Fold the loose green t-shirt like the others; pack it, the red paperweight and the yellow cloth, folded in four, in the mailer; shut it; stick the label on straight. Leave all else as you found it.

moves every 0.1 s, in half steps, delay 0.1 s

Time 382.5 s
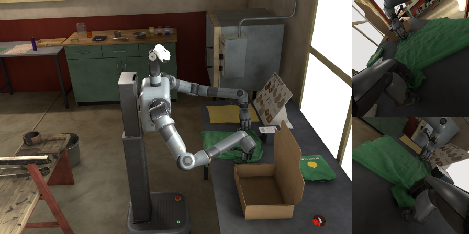C529 R588797646500600501524499597045t517516623i526577624m506578624r485578621e500757597 L603797744500600497491503600045t517484624i526423625m506423625r485422621e519739787

R500504500 L500508500
R500506500
R500506500 L500508500500500500500
R500506500
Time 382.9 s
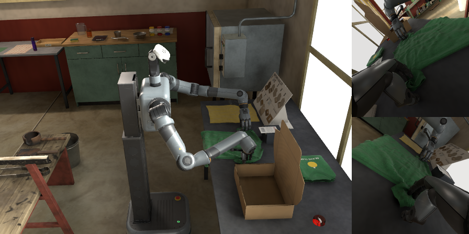C529 R588797646500600501524499597045t517516623i526577624m506578624r485578621e500758597 L603797744501600497491503600045t517484624i526423625m506423624r485422621e519740787

R500508500m500500501
Lm500499501
Lt500499500
hold
Ri500500501
Rt500503500i500498500m500497500r500497500 Lt500496500i500503500m500502501r500503500
Rt500505500i500495500m500495500r500495500 Lt500494500i500505500m500504501r500505500
Ri500495500 Lm500505500
Rt500504500i500495500m500495500r500495500 Lt500495500i500505500m500505500r500505500
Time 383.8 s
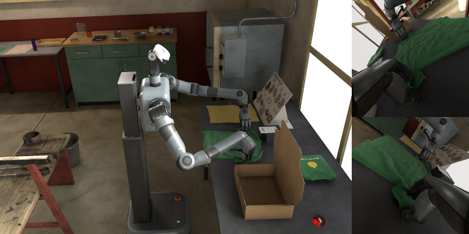C529 R588797646500600502524498597039t517519624i526574625m506573624r485574621e500758597 L603797744501600496491504600037t517480624i526427625m506426625r485426621e519740787

Rt500504500i500495500m500496500r500495500 Lt500495500i500505500m500505500r500505500
Rt500504500i500495500m500496500r500495500 Li500505500m500505500r500505500
Rt500504500i500495500m500496500r500495500 Lt500495499i500505500m500504500r500505500
Rt500504500i500495500m500496500r500495500 Lt500494499i500505500m500504500r500505500
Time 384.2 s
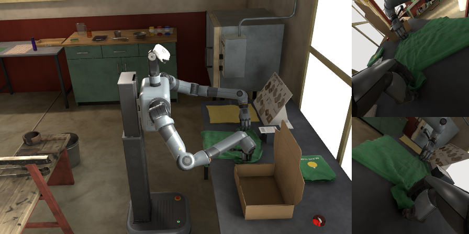C529 R588797646500600502524498597031t517522624i526570625m506569624r486568621e500758597 L603797744501600496491504600030t517477624i525432625m506430624r485431621e519740787

Rt500504500i499495500m500496500r500495500 Li500505500m500504501r500505500
Rt500505500i499494500m500496500r500495500 Lt500496500i499506500m500504501r500505500
Rt500505500i499494500m500496500r500495500 L501510503i499506500m500504501r500505500
Rt500505500i499494500m500496500r500495500 Lt500497500i499506499m500505500r500505500
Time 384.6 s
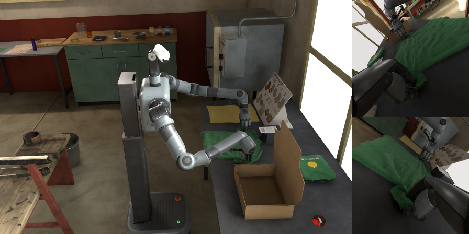C529 R588797646500600502524498597020t517528624i525565625m506564624r486562621e500758597 L603797743501600496491504600018t517471623i525438625m506435624r486438621e519740787

Rt500505500i499493499m500495500r500495500 Lt500496500i499507499m500505500r500505500
Rt500505500i499493499m500495500r500495500 Lm500504500r500505500
Rt500505500i499493500m500495500r500495500 Lt500496500i500505500m500504500r500505500
Rt500505500m500495500r500494500 Lt500496500i500505500m500504501r500505500
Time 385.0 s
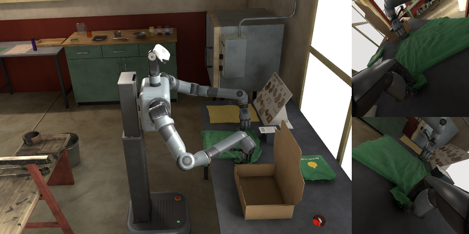C529 R588797646500600502524498597010t517533624i525559625m506560625r487557621e500758597 L603797743501600496491504600010t517468623i524443625m506439624r487443621e519740787

Rt500505500i499494500m500495500r501494500 Lt500496500i499506500r500505500
Rt500506500i500498499m500494500r501494500 Lt500496500i499507499m500502500r501506500
R502510496t500506500m500494500r500495499 Lt500495500i499507498m500499500r500506500
Rt500507499m500493499 Lt500494500
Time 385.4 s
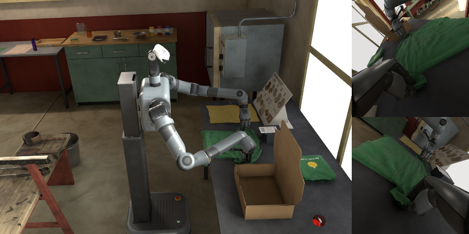C529 R588797646501600502524498597002t517538624i524557625m506556626r487549621e500758597 L603797743501600496491504600004t517465624i524448626m506442624r487450622e519740787

Rt500508499m500499499 Li500503499
R500510496t501509497i500494498m500496498 Lt501486495i499511496m500504499r500501499
Rt503521491i499487495m500492496 Lt503474488i498519492m500508497
Rt505532485i498480492m500487495 L499510502t505465482i498525489m500511496
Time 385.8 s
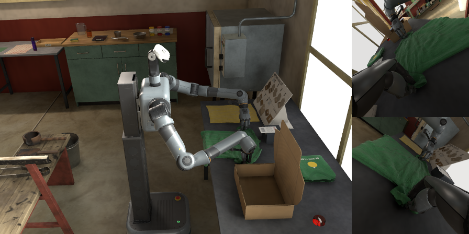C529 R588797646501600502524498597000t516540624i524557625m506556626r487548621e500758597 L603797744501600496491504600002t517463624i524447626m506442624r487452621e519740787

Rt505535482i498479491m500486494 Lt505466483
hold
hold
hold
L501510503t505466483
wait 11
R501506498 L499508502
R501500498 L499506502
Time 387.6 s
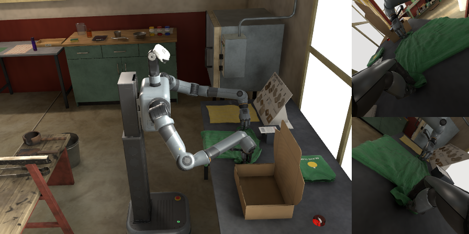C529 R588797646501600502524498597000t516541624i524556625m506556626r487548621e500758597 L603797744501600496491504600000t516462624i524448625m506445623r487452621e519740787

R502494501497500503500 L500500500
R501488503 L500496500
R502482505496500500500 L500492500
R500480504496500500500 L501488498
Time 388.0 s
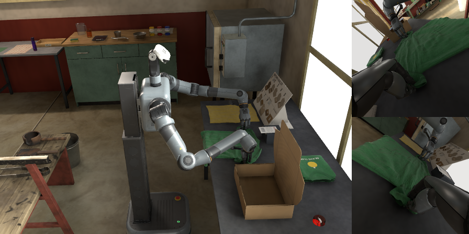C529 R588795647499600500524500597000t516541624i524556625m506555626r487548621e501757597 L603796743501600497491503600000t516462624i524448625m506445623r487452621e519740787

R500484504 L499488497
R501490503 L501492498
R499494502499500502500 L500496500
hold
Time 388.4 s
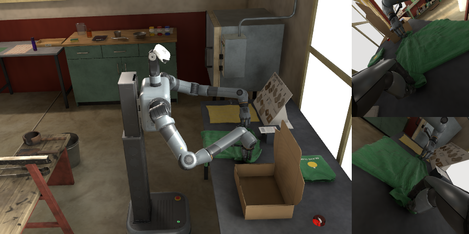C529 R588792647499600498524502597000t516541624i524556625m506555626r487548621e502756597 L603794743501600497491503600000t516462624i524448625m506445623r487452621e519739788

hold
hold
R502494505498498499500
R502488510
R503480517496498500500
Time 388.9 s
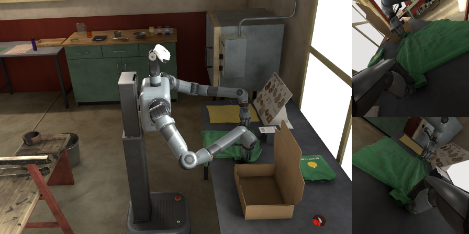C529 R588791648499600497523503597000t516541624i524556625m506555626r487548621e502756597 L603794743501600497491503600000t516462624i524448625m506445623r487452621e519739788

R504474521493498501500
R504470526493498501500
R506470527493498501500
R506474527493498501500
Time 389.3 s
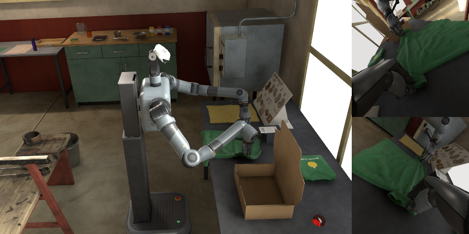C529 R589786653498600493522508597000t516541624i524556625m506555626r487547621e506754598 L603794743501600497491503600000t516462624i524448625m506445623r487452621e519739788

R508474527493498501500
R507476529492498503500
R507476529492498503500
R506480531490498502500
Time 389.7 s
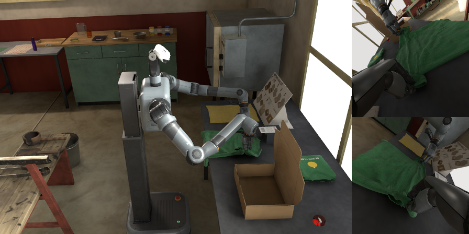C529 R590780658497599487520514597000t516541624i524556625m506555626r487547621e512751601 L603794743501600497491503600000t516462624i524448625m506445623r487452621e519739788

R507484534490498502500
R508486536491500500500
R508488536491500500500
R507492538492500503500
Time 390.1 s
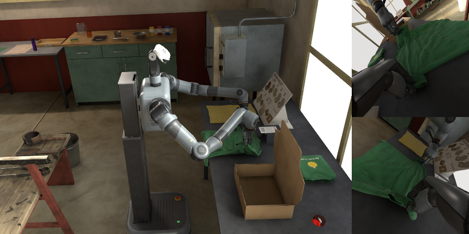C529 R592776666496598479519522596000t516541624i524556625m506555626r487547621e519748607 L603794743501600497491503600000t516462624i524448625m506445623r487452621e519739788

R507496538492500503500
R508500536490500502500 L500500500499498502500
R507504538488498501500
R507508538488498501500 L500500500500500500500
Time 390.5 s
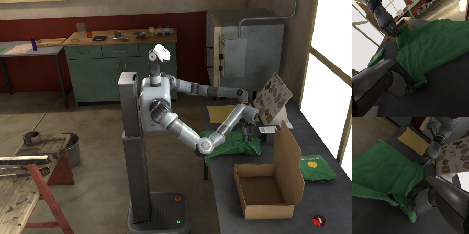C529 R594776674494596471519529594000t516541624i524556625m506555626r487547621e525745614 L603794743500600496490504599000t516462624i524448625m506445623r487452621e519739788

R507510538490498502500
R508512536490498502500
R509516535490498502500
R507520534490500502500
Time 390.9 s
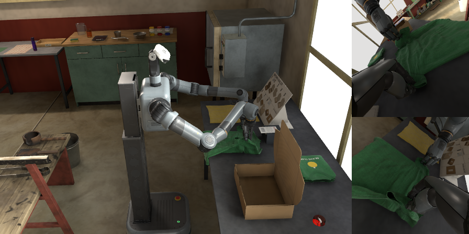C529 R595778681493593465517536592000t516541624i524556625m506555626r487547621e528743620 L603794743500600497491503599000t516462624i524448625m506445623r487452621e519739788

R505522533488500501500
R504524530488500501500
R505526528490500502500
R505528528490500502500
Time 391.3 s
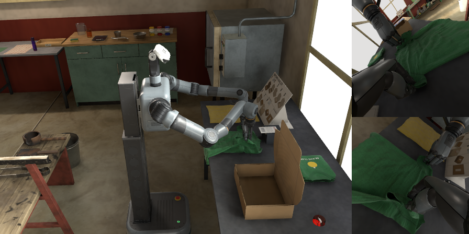C529 R596783687492590457516544588000t516541624i524556625m506555626r487547621e532741628 L603794743500600497491503599000t516462624i524448625m506445623r487452621e519739788

R506528527488500501500
R505530524488500501500
R504530521491500500500
R501526518493500501500
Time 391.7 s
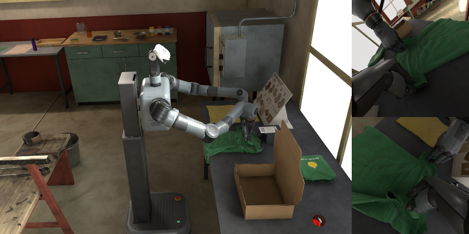C529 R597789692490586449516552584000t516541624i524556625m506555626r487547621e534739637 L603794743500600497491503599000t516462624i524448625m506445623r487452621e519739788

R501518512496500500500
R500510504
R499504502
hold
